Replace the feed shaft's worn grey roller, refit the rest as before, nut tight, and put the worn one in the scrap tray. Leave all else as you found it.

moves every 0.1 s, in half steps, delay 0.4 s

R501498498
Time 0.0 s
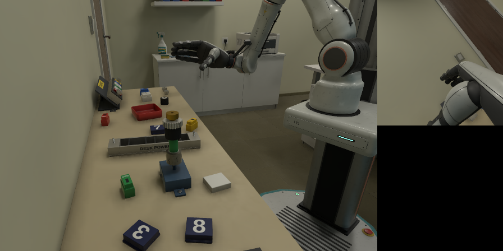C523 R503540520429510430434456561136t521485675i530648677m506649678r482650673l460647646e597462506

hold
Ri501500500m501500500r500485502l500497502
Ri503500500m502500500r501441491l502469509
Rm503500500r502417458l509424494
Ri502501500r503434425l510416453
Rr501474440l505452435
Rr501495474l502489452
Rr501500497l500500484
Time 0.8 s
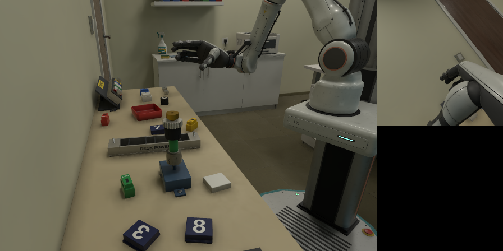C523 R503540520429510430434456561136t521485675i532648677m507649678r483603669l462623654e597462506

Ri501499500r501500494l501500494
R498490487502496494500t500506502i501494501m500494500
R496476469505492485500t500511501i500490500m500488500
R494464451508488477500t500511501i500494499m500488500
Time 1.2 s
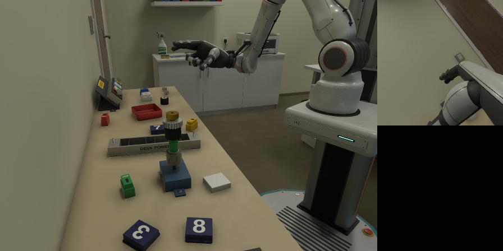C523 R503540520429510430434456561136t521484675i533648677m509649678r485557600l469555589e598462506

R494460440510486472500t500511500i500496498m500488500
R494464434510486467500t500511500i500493499m500488500
R496470430510488465500t500511500i500489500m500488500
R498472429512490466500t500511500i500489500m500488500
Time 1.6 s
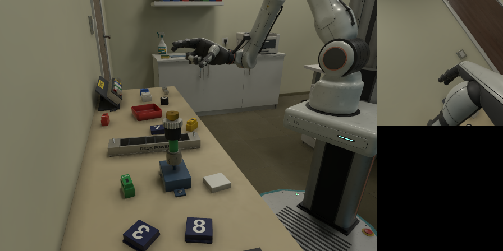C523 R502537515433516427428460557123t522493677i533636680m509640678r486557594l470555585e600459502

R499476427512490466500t500511500i500488500m500488500
R500480423514490467500t500510500i500489500m500488500
R500482423516492468500t500509500i500488500m500488500
R502482420518494468500t500509500i500488500m500488500
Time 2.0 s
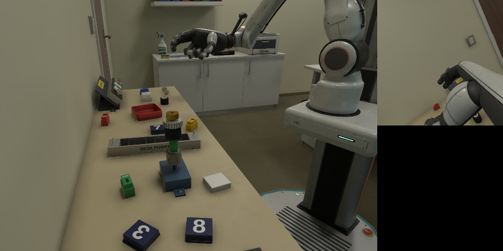C523 R502531501448536423415476547097t522507677i533626678m509624678r486557594l470555585e610449484

R502484420519494471500t500509500i500488500m500494500
R502484420520494475500t500510500i500495500m500495500
R501484422519494477500t500499500m500499500
R499484421520494480500t501512498i500492499m500491498r500500498l500501498
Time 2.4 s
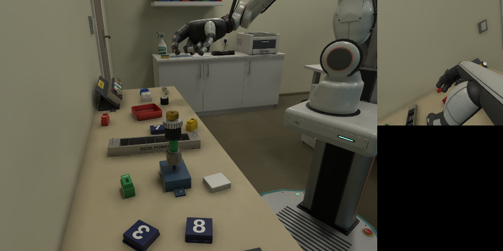C523 R503528484464555425408494539068t522520677i533611678m509608678r486557594l470555585e622445468

R498484418521494482500t500502500i500497500m500498500r500499500l500501500
R500486417520494486500t500504500r500500501
R499486415521494489500t500513498i499495499m500495499r500500499l501500499
R499490416521494490500t499501500i500501500m500501500r500501500l501500500
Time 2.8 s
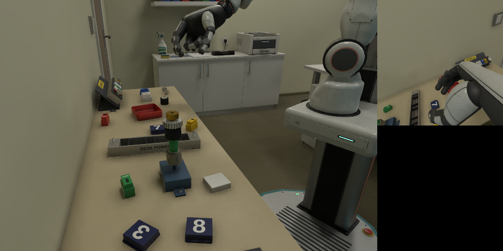C523 R504526467480571433407507535054t522527677i533603678m509602678r486557594l470555585e634445459

R499492415520492492500r500500501
R500498413519494494500r500500501
R501500411518494496500
R502502411518496496500
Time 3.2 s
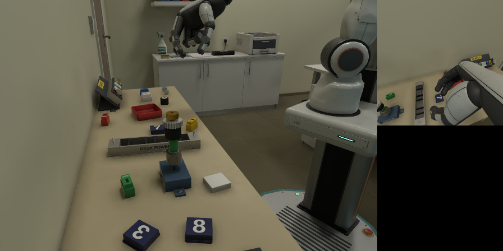C523 R504524449491583445406511533035t522540675i533596677m509596677r486557593l470556584e641445460

R502506411520498499500
R502510413520498503500
R504514414518498504500
R504514414516500508500
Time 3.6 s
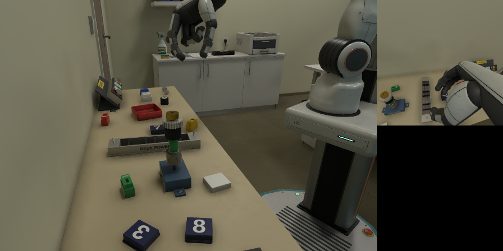C523 R504524431497591458405510530046t521533677i533600678m509600678r486557594l470556585e641445463

R502516411517502512500
R503516410516502514500
R505516410513502517500
R506514419508502518500
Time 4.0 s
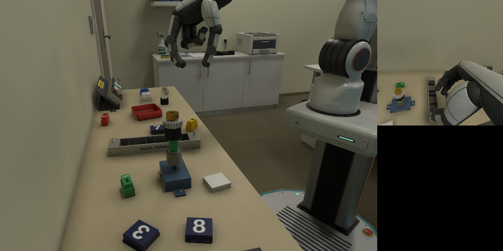C523 R505527412495596472405504531046t521533677i533600678m509600678r486557594l470556585e635445465

R507512434505502517500
R504506459502500511500
hold
R499498502497500501500
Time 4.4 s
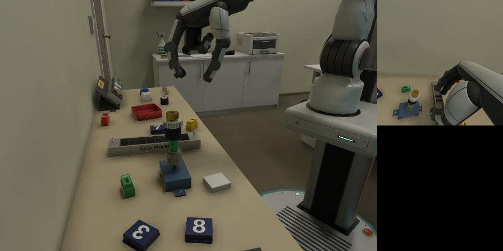C523 R505531393483597484406489532046t521533677i533600678m509600678r486557594l470556585e626445461

hold
hold
hold
hold
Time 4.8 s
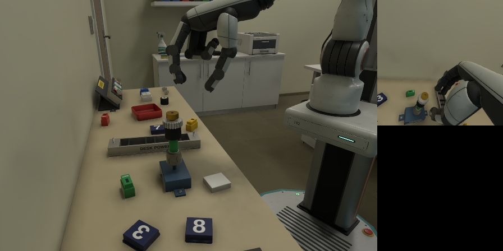C523 R505532386476596487407482533046t521533677i533600678m509600678r486557594l470556585e623445457

hold
R501498503
hold
R501498503
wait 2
R484506492505504491500t501497500i500503500m500503500
R468516482511508483500
R458524476513512477500i500502500
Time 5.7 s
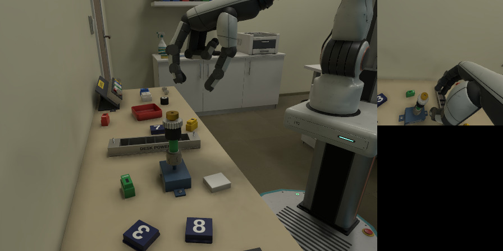C523 R505532386476596486407482533046t521533677i533600678m509600678r486557594l470556585e623445457

R458522476513512475500t500499500
R463520478513510477500
R470518483509508482500
R482508491
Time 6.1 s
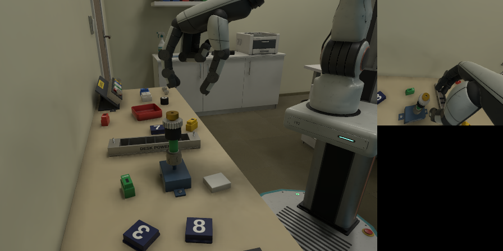C523 R501534384484598492407488536051t521531676i533603678m509603678r486557594l470556585e618446452

R496500499
R503496503499500502500
hold
hold
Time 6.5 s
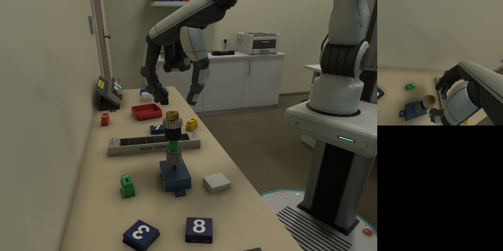C523 R494539380500600500409500542051t521530676i533603678m509603678r486557594l470556585e602452439

R497510501t500503500i500497500m500498500
R496522501t500505500i500495500m500495500
R495526502i500495500
R497522503t500504500i500495500m500495500
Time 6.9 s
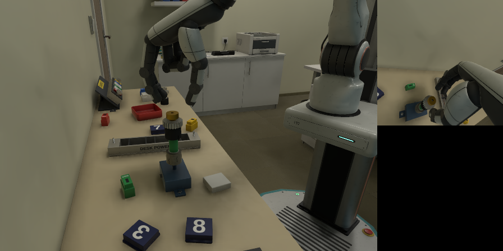C523 R494539380500600500409500542051t521530676i533603678m509603678r486557594l470556585e601452438

R499520502t500503500i500495500m500495500
R500518500t500503500i500495500m500495500
R499514502t500504500i500495500m500495500
R501510503t500504500i500495500m500495500
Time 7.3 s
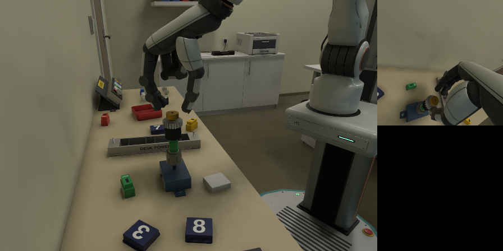C523 R493544379500600500409500542042t522535676i533598678m509598678r486557594l470556585e600453437

Rt499504500i500495500m500495500
Rt499504500i500495500m500495500
Rt500504500i500494500m500495500
Rt500504500i500494500m500495500
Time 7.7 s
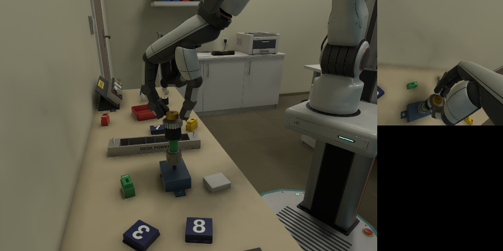C523 R493547379500600500409500542031t522539677i533591678m509592678r486557594l470556585e599454436

Rt500504500i500500499m501500500
Rt501507498i499495498m500497498r500500499l500500499
R502500501t502519494i498489496m499491496r500500496l500500497
R501500503500494500500t503528490i497483495m499486494r500500496l500500496
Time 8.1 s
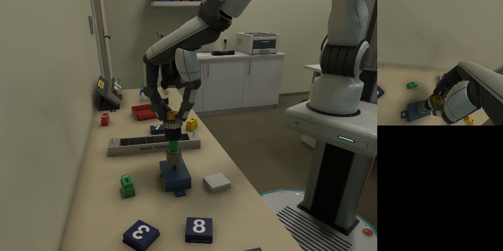C523 R493548379500600500409500542021t521544677i534586679m509586678r486557594l470556585e599454436

R501498503500462500500r500500496l501501496
R501498503500428500500t503529489i497483494m500486494r500500496l501501496
R503498503498426499500t503532487i497482493m499485493r500500496l501501497
R501498503498436499500t500532488m499487494r500501496l500501497
R502500501498444499500t497531488r500501496l500501497
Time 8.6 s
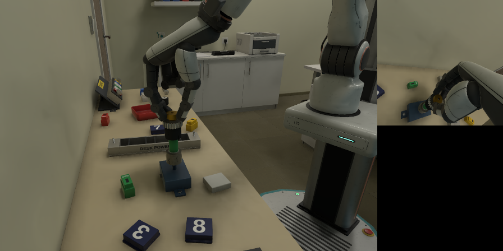C523 R493548379500600500409500541016t521546676i534584678m508584677r486557591l470556582e599454436

R502500501498450499500t494531488m501490495r499501496l500501497
R502500501498454499500
R504500501498456499500t493530488r499501497l500501497
R504500501498460499500t492528490i496483494m500491496r500502498
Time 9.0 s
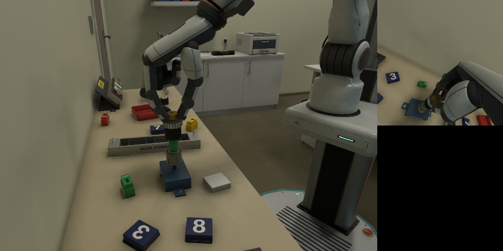C523 R493548380500600501400500492012t528548676i534584678m507580676r486557586l470557577e604450445

R502500501498460499500t494523492i496485495m500491496r500502498l500501498
R501500503499458497500t497527490i496485494m500487494r500502499
R501500504499458497500t499531488i496484494m500485493
R501500504499458497500
